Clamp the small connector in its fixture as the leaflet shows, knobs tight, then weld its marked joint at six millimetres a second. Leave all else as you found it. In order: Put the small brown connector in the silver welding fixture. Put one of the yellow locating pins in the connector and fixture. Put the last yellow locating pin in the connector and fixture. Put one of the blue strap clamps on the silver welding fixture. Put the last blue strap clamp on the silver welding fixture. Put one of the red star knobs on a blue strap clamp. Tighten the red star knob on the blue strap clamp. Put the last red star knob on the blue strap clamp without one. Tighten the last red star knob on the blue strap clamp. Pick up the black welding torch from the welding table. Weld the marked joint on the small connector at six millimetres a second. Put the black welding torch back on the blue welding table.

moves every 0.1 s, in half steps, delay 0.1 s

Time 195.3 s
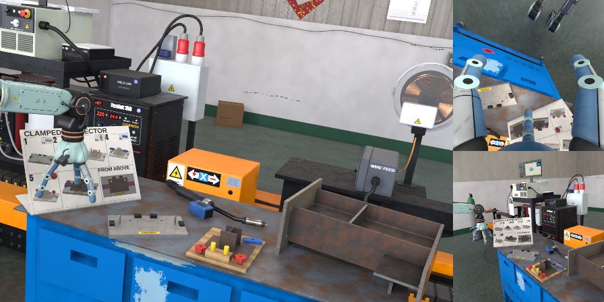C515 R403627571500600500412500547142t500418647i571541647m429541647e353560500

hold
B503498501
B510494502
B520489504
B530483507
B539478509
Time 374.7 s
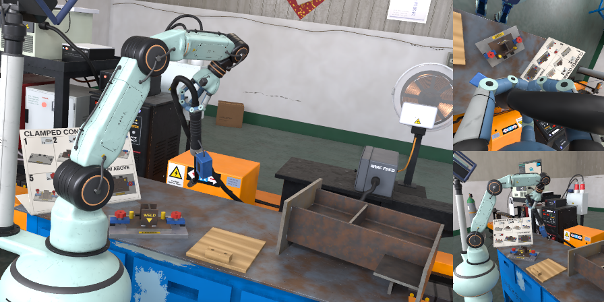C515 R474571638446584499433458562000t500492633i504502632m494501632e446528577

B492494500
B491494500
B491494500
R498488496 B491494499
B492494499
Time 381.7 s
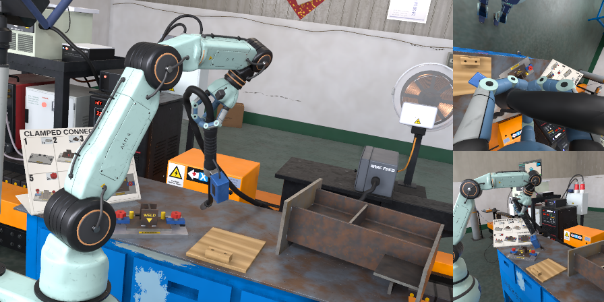C515 R487571586446584499434458562000t500492633i504502632m494501632e459528526

hold
hold
hold
R498498496500500500500
R498498496
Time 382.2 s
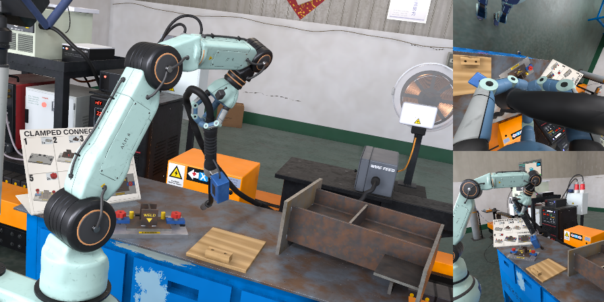C515 R487572586445583496435460564000t500492633i504502632m494501632e460528526

R485496492506500499500
R460492477509500500500
R439494467511500504500
R433494464511500504500
R434494465511500504500
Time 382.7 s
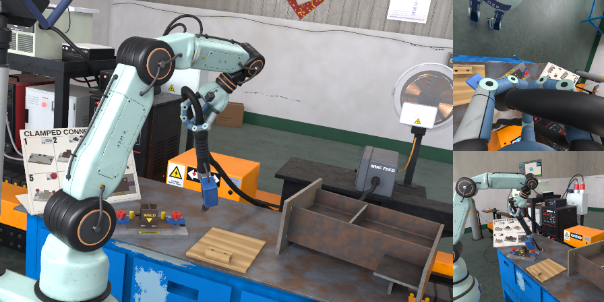C515 R474574581440580498438456565000t500492633i504502632m494501632e452524520

R437494466511500504500
R436496465509500505500
R436496465511500504500
R437496466510498502500
R435496467510498502500
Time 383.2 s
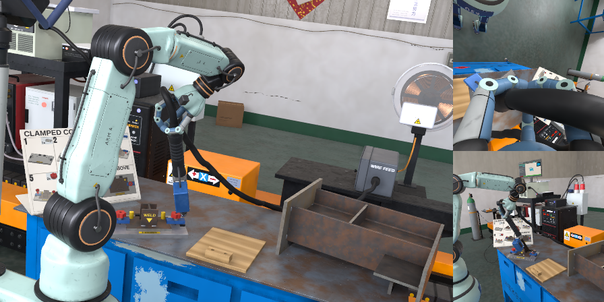C515 R458575574434575499443451566000t500492633i504503632m494501632e442520509

R434496465510500502500
R436496465512500503500
R436496465512500503500
R434496465512500501500
R434496465511500499500
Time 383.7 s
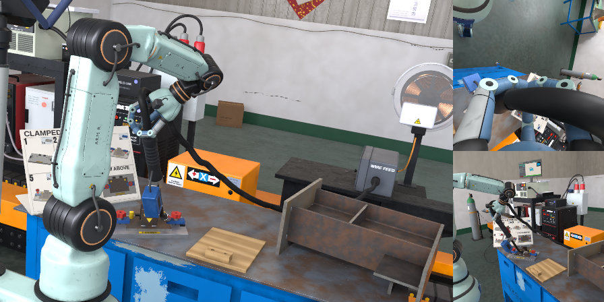C515 R440577567428569500449446567000t500492633i504503632m494501632e432518498

R436496465511500499500
R444494467513500498500
R462494476
R480492486512498492500
R492492493
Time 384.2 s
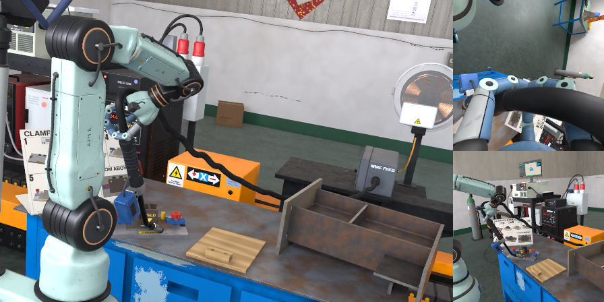C515 R428578561423564501453443567000t500492633i504503632m494501632e427518491

hold
hold
R496490493
hold
hold
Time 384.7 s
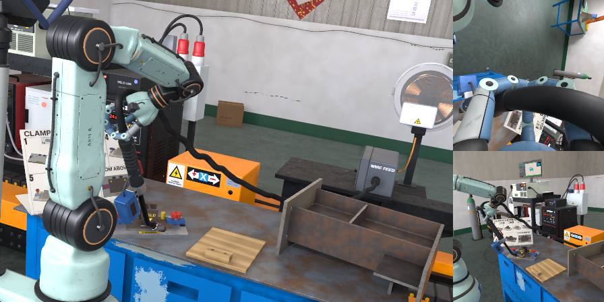C515 R428578561423564501453443567000t500492633i504503632m494501632e427518491

hold
hold
hold
hold
hold
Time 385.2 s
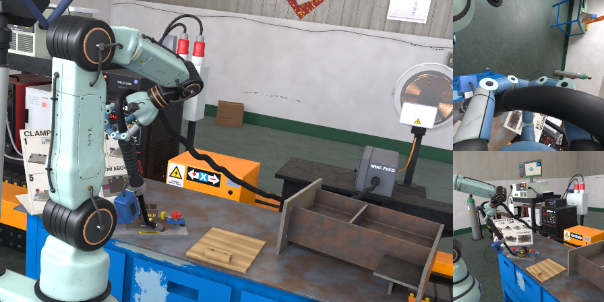C515 R428578561423564501453443567000t500492633i504503632m494501632e427518491

hold
hold
hold
hold
hold
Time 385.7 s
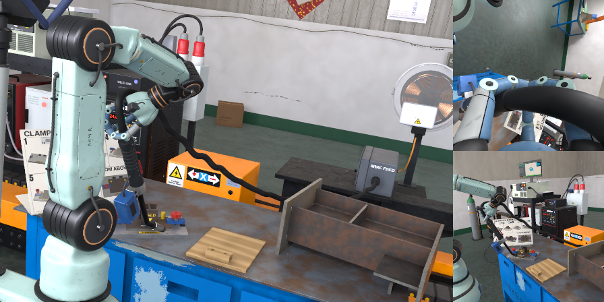C515 R428578561423564500453443567000t500492633i504503632m494501632e427518491

hold
hold
hold
hold
hold
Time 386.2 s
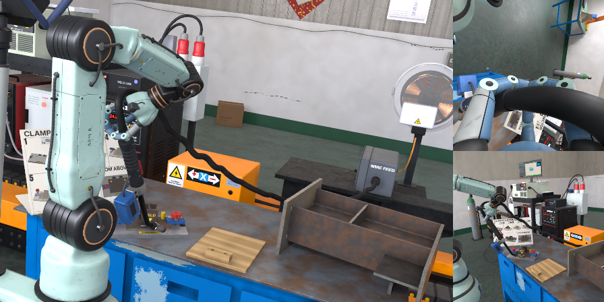C515 R428578561423564501453443567000t500492633i504503632m494501632e427518491

hold
hold
hold
hold
hold
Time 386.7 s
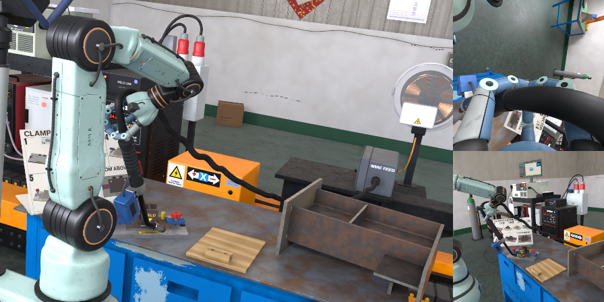C515 R428578561423564501453443567000t500492633i504503632m494501632e427518491

hold
hold
hold
hold
hold
